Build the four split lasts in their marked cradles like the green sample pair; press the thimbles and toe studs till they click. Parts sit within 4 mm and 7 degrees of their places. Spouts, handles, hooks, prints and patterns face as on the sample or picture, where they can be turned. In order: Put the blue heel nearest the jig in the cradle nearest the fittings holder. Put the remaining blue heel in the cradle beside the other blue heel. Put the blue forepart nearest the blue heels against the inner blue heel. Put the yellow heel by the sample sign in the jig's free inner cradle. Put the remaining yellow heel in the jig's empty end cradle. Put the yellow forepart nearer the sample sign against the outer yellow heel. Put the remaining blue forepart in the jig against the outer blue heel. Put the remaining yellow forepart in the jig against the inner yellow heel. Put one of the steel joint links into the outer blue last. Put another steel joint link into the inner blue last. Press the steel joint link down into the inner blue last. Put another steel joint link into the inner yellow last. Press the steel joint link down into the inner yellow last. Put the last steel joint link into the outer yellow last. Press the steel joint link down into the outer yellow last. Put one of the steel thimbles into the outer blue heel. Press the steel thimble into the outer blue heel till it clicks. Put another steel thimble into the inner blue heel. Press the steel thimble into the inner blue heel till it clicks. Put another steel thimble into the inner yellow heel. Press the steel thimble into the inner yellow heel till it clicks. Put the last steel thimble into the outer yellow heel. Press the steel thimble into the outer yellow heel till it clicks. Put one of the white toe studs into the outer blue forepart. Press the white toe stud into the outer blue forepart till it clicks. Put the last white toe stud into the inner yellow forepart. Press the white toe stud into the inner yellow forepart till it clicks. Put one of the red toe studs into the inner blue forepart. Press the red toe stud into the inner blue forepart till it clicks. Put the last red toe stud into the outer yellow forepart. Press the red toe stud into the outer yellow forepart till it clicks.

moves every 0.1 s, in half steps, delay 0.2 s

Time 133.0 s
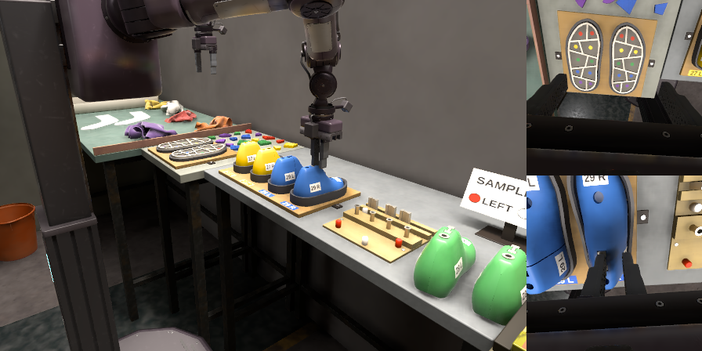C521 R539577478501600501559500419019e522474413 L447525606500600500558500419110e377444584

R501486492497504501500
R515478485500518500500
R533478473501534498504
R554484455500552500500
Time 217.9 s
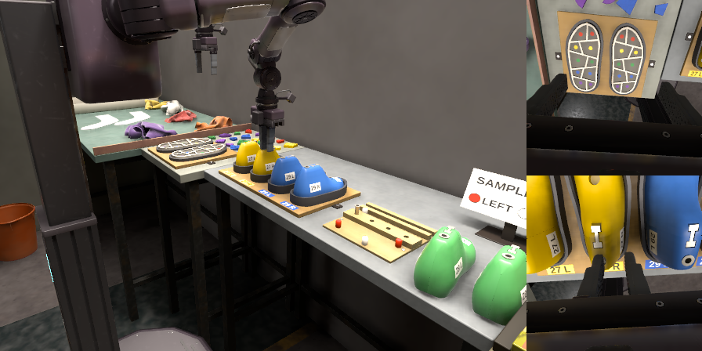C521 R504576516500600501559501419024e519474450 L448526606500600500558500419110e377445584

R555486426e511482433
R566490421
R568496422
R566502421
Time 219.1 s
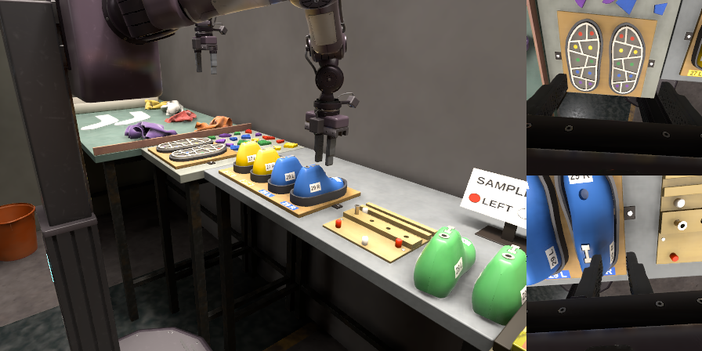C521 R543573471500600501558501419028e520471407 L447525605500600500558500419110e377444584

R550548439e499534491
R541548450
R525540467
R511526483
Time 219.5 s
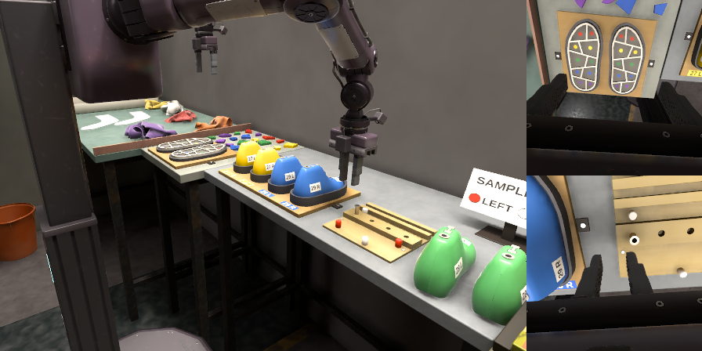C521 R556582456499600501558501419028e518477401 L448525605500600500558500419110e377445584

R502512494
hold
hold
hold
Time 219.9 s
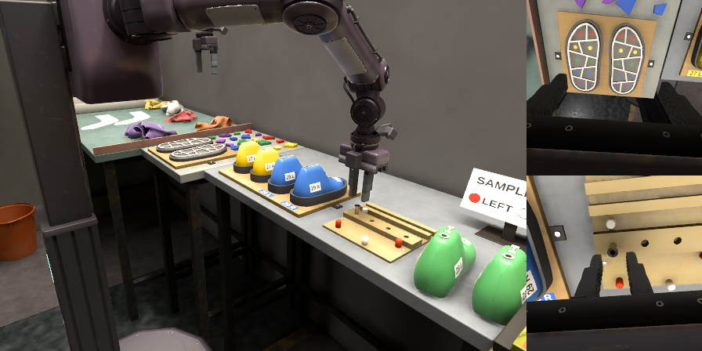C521 R560588451499600501558501419028e519480401 L448525605500600500558500418110e377445583

hold
hold
R497498501
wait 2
R496498500
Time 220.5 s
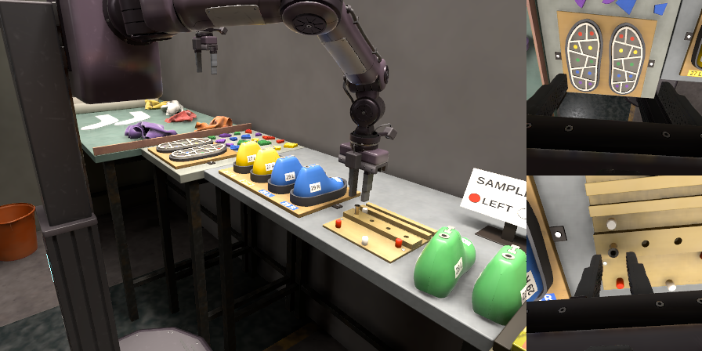C521 R560588451500600501558501419028e519480401 L448525605500600500558500419110e377445584

hold
hold
R498506499
R498514499498500499500
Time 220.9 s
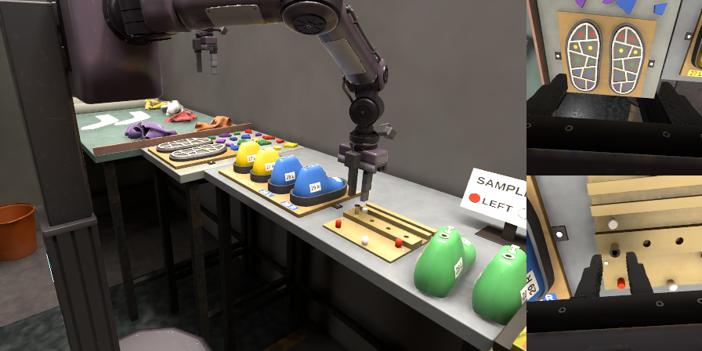C521 R560588451500600500558501419028e519480401 L448525605500600500558500419110e377445584

R496520498
R496522498
R498520499
R498516499
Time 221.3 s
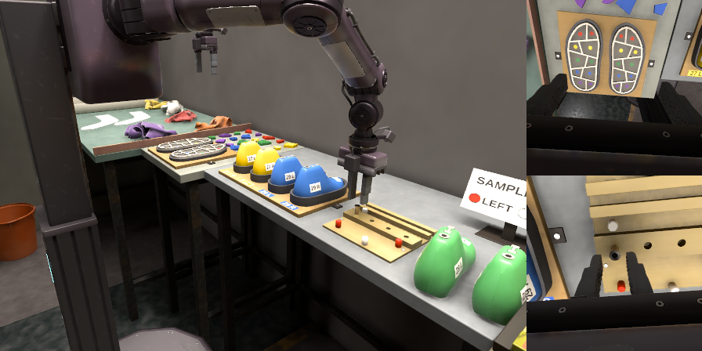C521 R560591451500600500558500419028e519482403 L448525605500600500558500419110e377445584

hold
hold
R498498499501500498472
hold
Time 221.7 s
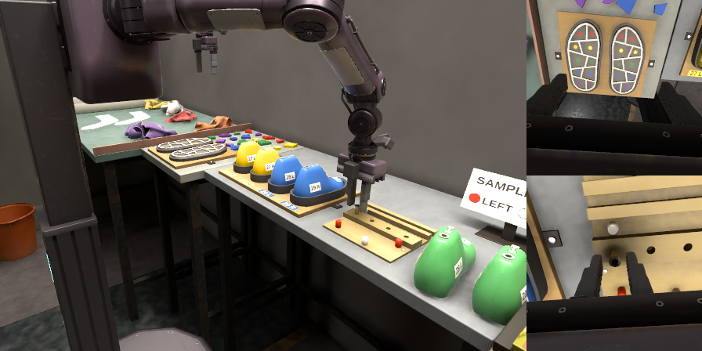C521 R560595451500600500558500419028e520483404 L448525605500600500558500419110e377445583

hold
hold
hold
hold
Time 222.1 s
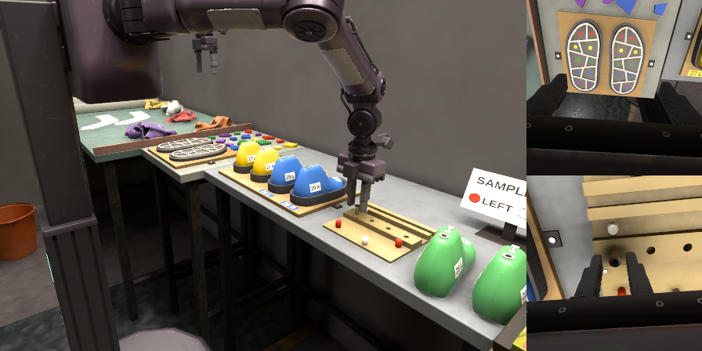C521 R560595451500600500558500419028e519483404 L448525605500600500558500419110e377445584

hold
hold
R497486501
R494470504
R484448517
